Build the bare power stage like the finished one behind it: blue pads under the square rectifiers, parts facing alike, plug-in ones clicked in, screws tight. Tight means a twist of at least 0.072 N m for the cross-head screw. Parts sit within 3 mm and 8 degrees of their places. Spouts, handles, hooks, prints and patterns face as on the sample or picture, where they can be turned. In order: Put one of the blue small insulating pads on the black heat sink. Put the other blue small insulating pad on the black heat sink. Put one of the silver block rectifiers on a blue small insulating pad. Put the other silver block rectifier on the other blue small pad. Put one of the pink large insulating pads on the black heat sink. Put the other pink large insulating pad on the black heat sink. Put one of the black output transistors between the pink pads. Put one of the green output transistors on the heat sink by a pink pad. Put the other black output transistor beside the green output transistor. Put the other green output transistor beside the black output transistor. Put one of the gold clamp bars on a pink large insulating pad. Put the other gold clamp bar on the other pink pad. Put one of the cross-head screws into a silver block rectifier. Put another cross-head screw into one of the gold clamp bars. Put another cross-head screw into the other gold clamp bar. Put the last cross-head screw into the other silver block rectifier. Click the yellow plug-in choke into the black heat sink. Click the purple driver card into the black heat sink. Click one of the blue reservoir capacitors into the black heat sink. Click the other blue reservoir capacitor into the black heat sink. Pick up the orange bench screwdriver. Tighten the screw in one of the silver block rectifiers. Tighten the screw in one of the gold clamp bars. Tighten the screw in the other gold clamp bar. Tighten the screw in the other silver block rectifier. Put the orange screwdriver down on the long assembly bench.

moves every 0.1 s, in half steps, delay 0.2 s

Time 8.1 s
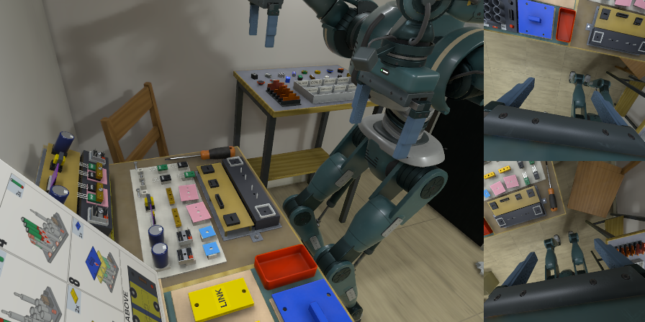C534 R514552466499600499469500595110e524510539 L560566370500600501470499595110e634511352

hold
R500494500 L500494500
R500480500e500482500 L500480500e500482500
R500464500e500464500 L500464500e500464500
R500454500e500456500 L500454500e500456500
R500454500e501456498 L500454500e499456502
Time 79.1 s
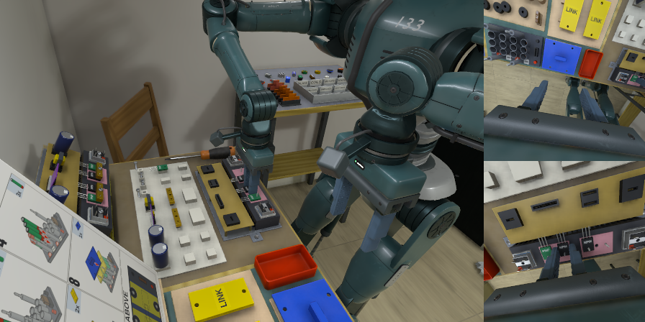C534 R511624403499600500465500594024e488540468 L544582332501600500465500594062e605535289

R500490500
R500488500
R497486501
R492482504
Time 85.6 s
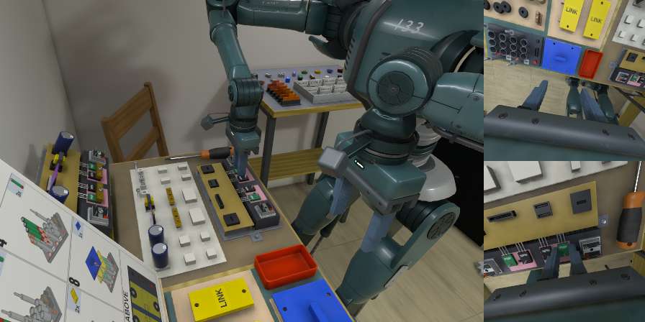C534 R505624421499600500465500594019e489539487 L544582332501600500465500594062e605535289

hold
R500502500500500500503
hold
R499500502
R499496502
R500490500
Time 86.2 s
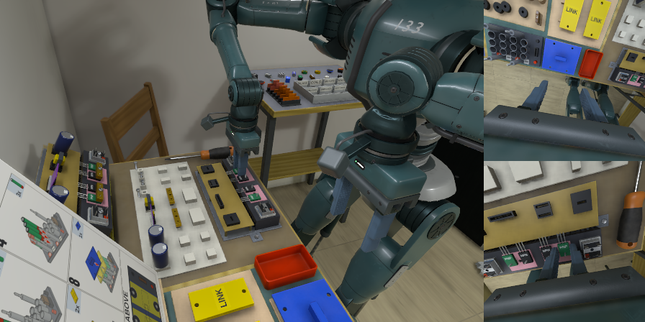C534 R505624421499600499465500594022e489539487 L544582332501600500465500594062e605535289

R500486500
R496486499
R493484496
R477482486
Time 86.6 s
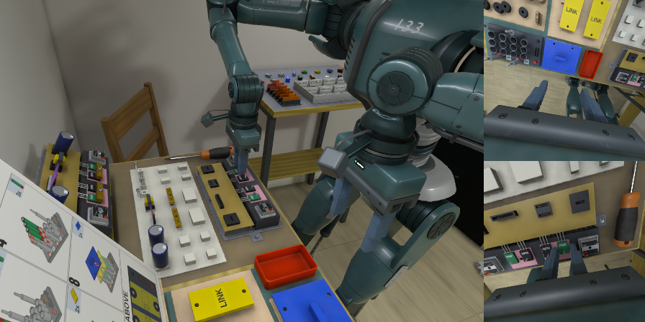C534 R504622421499600500465500594022e489538488 L544582332501600500465500594062e605535289

R456486473e497486482
R436492463500500500538
R424498455
R420504454
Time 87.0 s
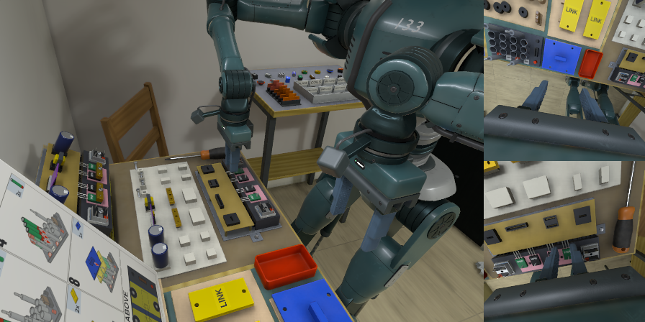C534 R497619417499600500465500594022e489536486 L544582332501600500465500594062e605535289

R417504452
R417506452
R418508453
R427512458
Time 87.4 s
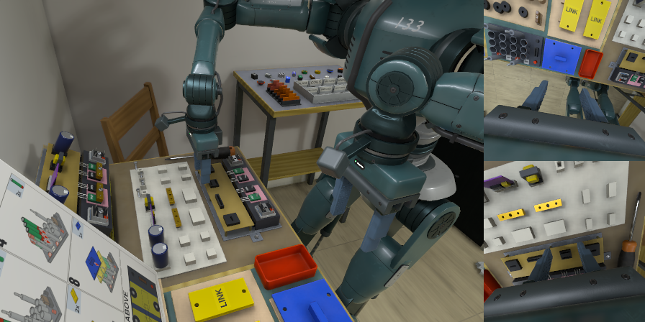C534 R479619407500600500465500594053e488537478 L544582332501600500465500594062e605535289

R443516467
R462518480
R482520490
R495514496
